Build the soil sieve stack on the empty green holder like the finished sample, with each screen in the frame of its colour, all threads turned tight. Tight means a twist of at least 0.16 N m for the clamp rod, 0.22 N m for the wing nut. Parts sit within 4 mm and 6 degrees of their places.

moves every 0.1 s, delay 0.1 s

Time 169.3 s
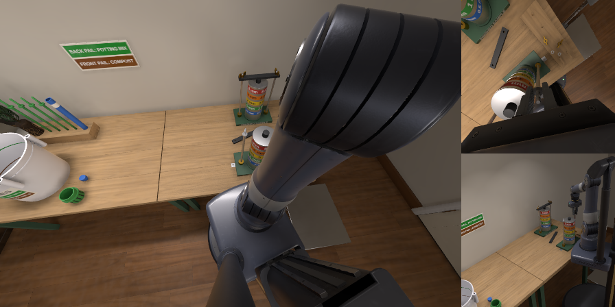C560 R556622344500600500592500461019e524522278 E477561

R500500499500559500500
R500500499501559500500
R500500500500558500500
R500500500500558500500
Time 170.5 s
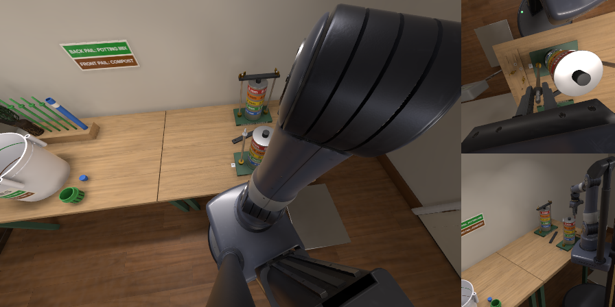C560 R556622344500600500400500493019e525522278 E477561

R500500500500512500500
hold
hold
R500500500500475500510
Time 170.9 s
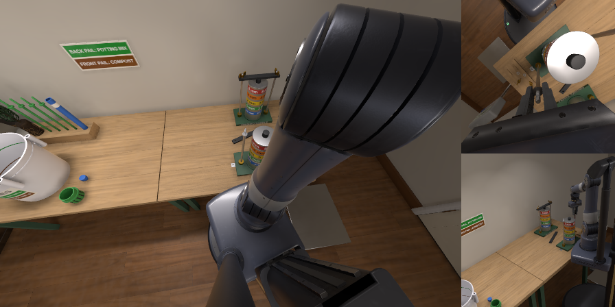C560 R556622344500600500403500523019e525522278 E477561

R500500500500450500500
R500500500500443500500
R500500500500442500500
R500500500500442500500
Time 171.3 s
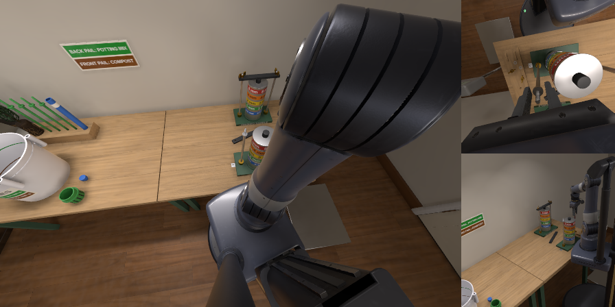C560 R556622344500600500406500465029e525522278 E477561

R500500500500442500500
R500500500500442500500
R500500500500441500500
R501499500500441500500
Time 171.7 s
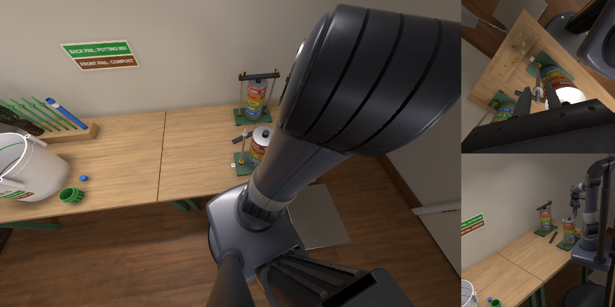C560 R556622344500600500468500405029e524522278 E477561

R501499500500441500500
R500500500500441500500
R500500500500442499500
R500500500500441499500
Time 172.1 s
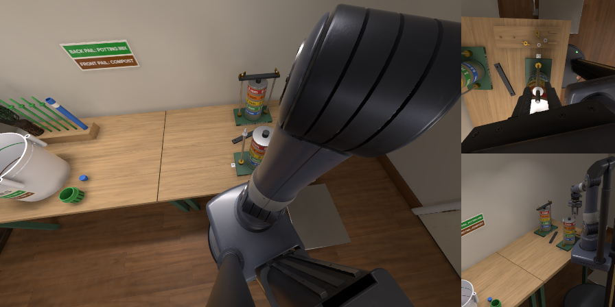C560 R556622345500600500554500416029e524522278 E477561

R500500500499441500500
R500500500499442500500
R500500500500441500500
R500500500500441500500
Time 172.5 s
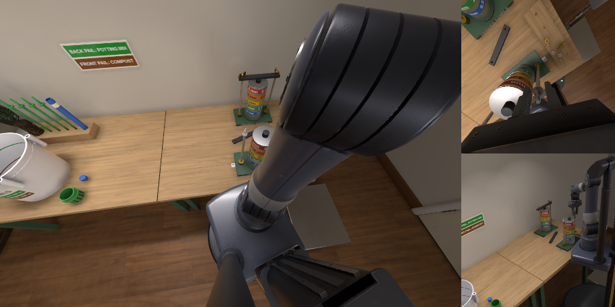C560 R556622345500600500599500488029e525522278 E477561

R500500500500442500500
R500500500500442500500
R500500500500441500500
R500500500500442499500
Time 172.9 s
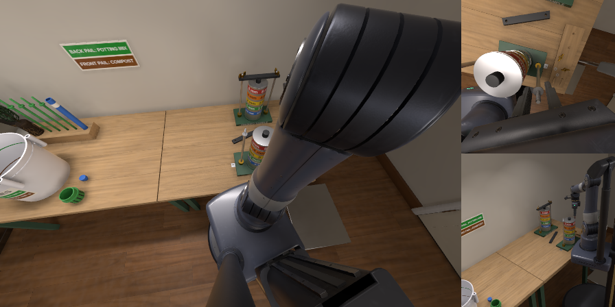C560 R556622345500600500571500570029e525522278 E477561

R500500500500442499500
R500499500500441500500
R500499500500449500480
R501500500500492500500
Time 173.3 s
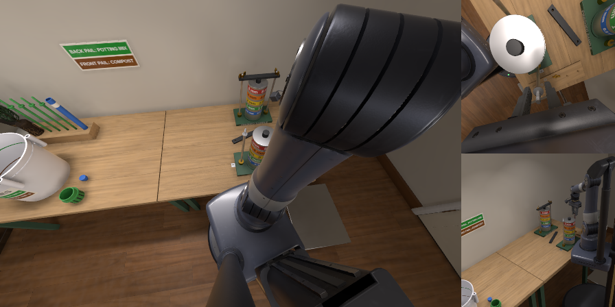C560 R556622345500600500490500599029e525522278 E477561

R500500500500535500500
R500500500500555500500
R500500500500559500500
R500500500500558500500
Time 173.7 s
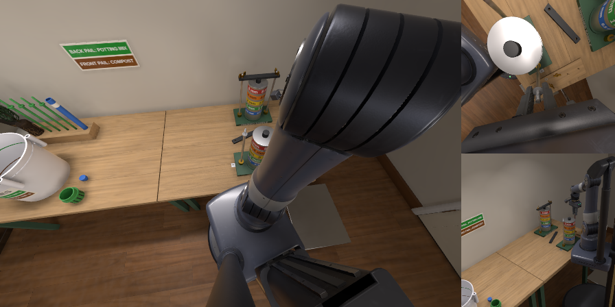C560 R556622345500600500519500598020e524522278 E477561

R500500499500559500500
R500500499501559500500
R500500500501558500500
R500500500500558500500
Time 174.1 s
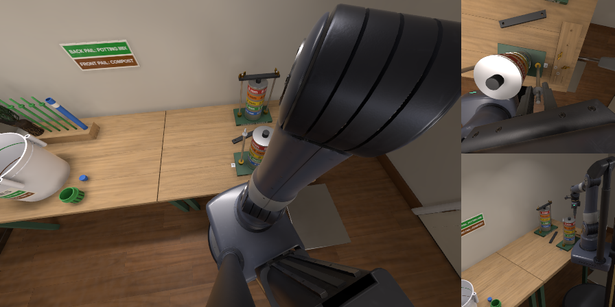C560 R556622344500600500588500547019e524522278 E477561

R500500499500559501500
R500500499500559501500
R500500500500558500500
R500500500500558501500
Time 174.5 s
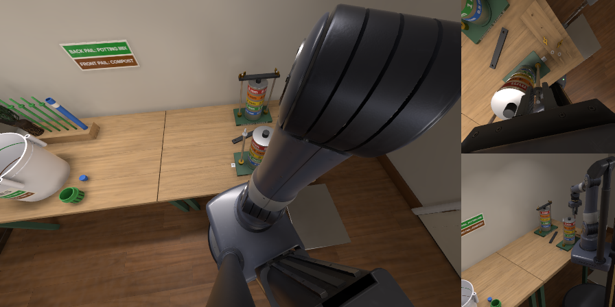C560 R556622344500600500592500461019e525522278 E477561

R500500499500559501500
R500500500501558500500
R500500500501558500500
R500500500501558500500
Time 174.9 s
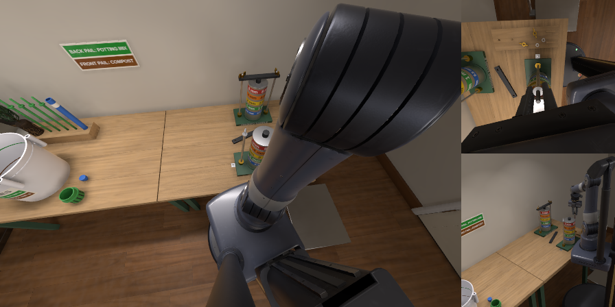C560 R556622344500600500528500404019e525522278 E477561

R500500500501559500500
R500500500501559500500
R500500500501559500500
R500500500501559500500
